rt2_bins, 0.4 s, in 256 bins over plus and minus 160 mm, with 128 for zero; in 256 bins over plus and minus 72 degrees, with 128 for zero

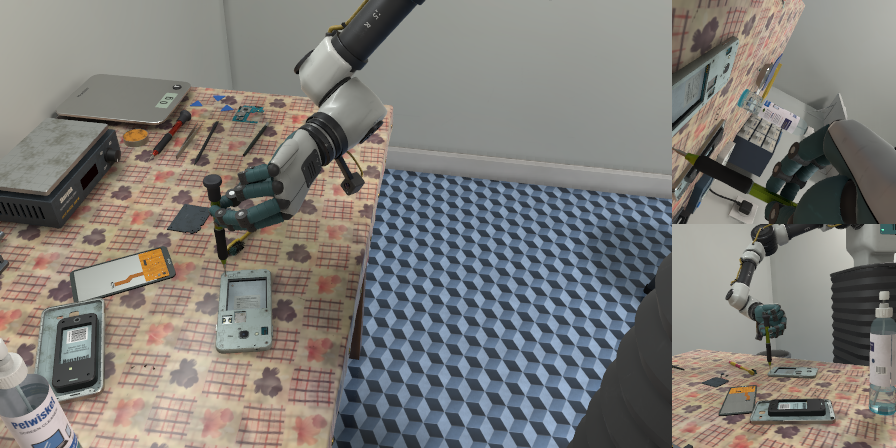R 293 -573 122, 88 -42 -23, 43 90 0, 4, tips 15 37 124, 24 56 125, 6 57 125, -10 37 58, -21 40 53. Camera 508 -36 577, -45 -62 -65, -82 58 1

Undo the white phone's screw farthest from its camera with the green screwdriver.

0 128 128 131 128 128 128 255 128 128 128 128 128 128 128 128 128 128 128 128 128 128 128
